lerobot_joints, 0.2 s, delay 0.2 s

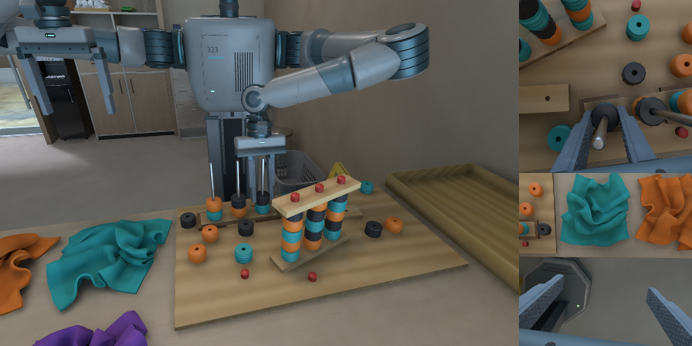R joints 104 68 -77 126 -70 107 -118, 434 -358 312, 0 0 -100, 0 -100 0, 128. L joints 96 22 -113 130 -113 78 -59, 477 67 73, 26 3 -97, 13 -99 1, 37. Torso joints 692. Base. Camera 1102 -14 495, -87 10 -48, 11 99 2
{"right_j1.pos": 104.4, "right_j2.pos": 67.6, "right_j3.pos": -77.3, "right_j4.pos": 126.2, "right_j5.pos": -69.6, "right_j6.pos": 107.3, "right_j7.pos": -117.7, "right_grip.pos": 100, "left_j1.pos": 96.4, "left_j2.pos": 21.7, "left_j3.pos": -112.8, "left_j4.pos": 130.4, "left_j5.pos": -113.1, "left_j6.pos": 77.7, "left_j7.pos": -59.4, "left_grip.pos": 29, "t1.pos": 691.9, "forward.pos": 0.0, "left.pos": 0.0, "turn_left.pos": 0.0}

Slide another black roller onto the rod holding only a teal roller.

{"right_j1.pos": 104.4, "right_j2.pos": 67.6, "right_j3.pos": -77.3, "right_j4.pos": 126.2, "right_j5.pos": -69.6, "right_j6.pos": 107.3, "right_j7.pos": -117.7, "right_grip.pos": 100, "left_j1.pos": 96.4, "left_j2.pos": 21.7, "left_j3.pos": -112.8, "left_j4.pos": 130.4, "left_j5.pos": -113.1, "left_j6.pos": 77.7, "left_j7.pos": -59.4, "left_grip.pos": 45, "t1.pos": 691.8, "forward.pos": 0.1, "left.pos": -0.1, "turn_left.pos": 0.0}
